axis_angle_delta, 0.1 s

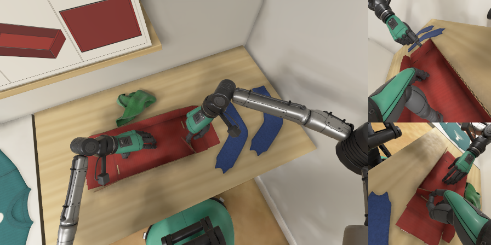R 473 -200 65, -1 -28 -96, 3 96 -28, 0, tips 33 78 95, 29 109 121, 6 40 64, -10 38 59, -22 37 55. L 505 47 15, 2 -3 -100, 0 100 -3, 96, tips 15 11 122, 21 -106 124, 4 -106 125, -13 -107 122, -28 -103 103. Base. Camera 300 -54 676, 35 -14 -93, -38 -93 0

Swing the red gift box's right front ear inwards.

right position: -0.3 1.6 -0.2; rotation: 0.16 0.95 0.26 0.1; thumb: 0.0 0.1 0.0; index: 0.0 0.1 0.0; middle: 0.0 0.0 0.1; ring: 0.0 0.0 0.0; little: 0.1 0.0 0.1
left position: -0.2 0.3 -1.8; rotation: 0.83 0.52 -0.20 2.1; gripper: 8.7; thumb: -0.3 -0.3 0.0; middle: 0.1 0.8 0.2; little: 0.0 -0.1 -0.1
